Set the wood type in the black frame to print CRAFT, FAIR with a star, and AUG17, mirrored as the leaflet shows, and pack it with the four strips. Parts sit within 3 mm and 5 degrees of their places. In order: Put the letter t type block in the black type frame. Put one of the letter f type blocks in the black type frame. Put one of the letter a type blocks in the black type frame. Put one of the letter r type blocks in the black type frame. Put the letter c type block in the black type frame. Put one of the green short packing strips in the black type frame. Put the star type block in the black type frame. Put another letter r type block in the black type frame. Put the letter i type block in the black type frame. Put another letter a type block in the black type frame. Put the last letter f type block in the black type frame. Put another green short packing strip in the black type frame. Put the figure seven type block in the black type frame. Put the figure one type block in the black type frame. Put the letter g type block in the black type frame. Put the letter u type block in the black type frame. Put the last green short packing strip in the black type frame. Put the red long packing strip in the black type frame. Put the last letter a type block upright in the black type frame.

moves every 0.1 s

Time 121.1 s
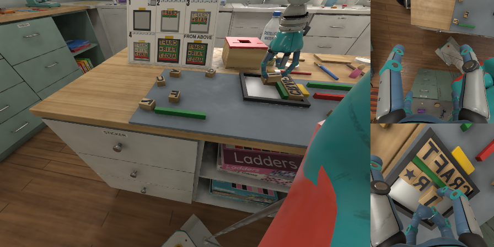C545 R578553363514599498481500402068t500402605i521500624m500483579r472500626e620473319 L419435295500600500573500568126t500573623i573500623m500427623r427500623e426415231 E458545

hold
hold
R501499500501500502500
R502500499501500503500
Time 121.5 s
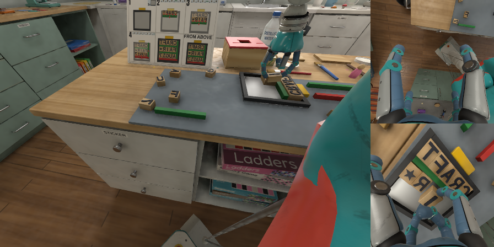C545 R578553363512599498481501402068t500402605i520500624m500483579r472500626e621473319 L419435295500600500573500568126t500573623i573500623m500427623r427500623e426415231 E458545

R502503498501500503500
R501507499
R501510500
R501511500
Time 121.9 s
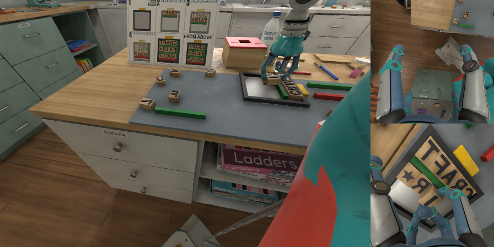C545 R578556363510600499481501402068t500402605i520500624m500483579r472500626e622475318 L419435295500600500573500568126t500573623i573500623m500427623r427500623e425415231 E458545

R502509499
R503505499
R502503500
hold
